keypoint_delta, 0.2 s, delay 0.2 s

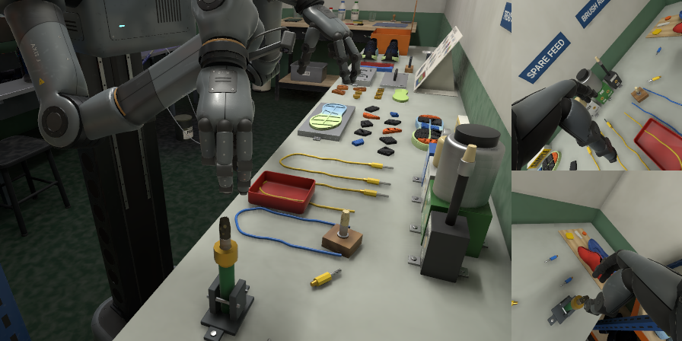R -25 231 444, 0 100 -1, 0 -1 -100, 46, tips 17 16 124, 26 77 125, 6 78 124, -13 40 66. L 149 181 811, 0 100 0, -76 0 65, 96, tips 17 13 122, 29 -106 123, 6 -107 125, -13 -41 67. Base. Camera 487, 0 46 89, 100 0 0

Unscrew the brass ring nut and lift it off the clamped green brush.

R486549494507500496491501506t500501500i500500500m500499500r500500500 L500500500t500500500r500500500 B500500500
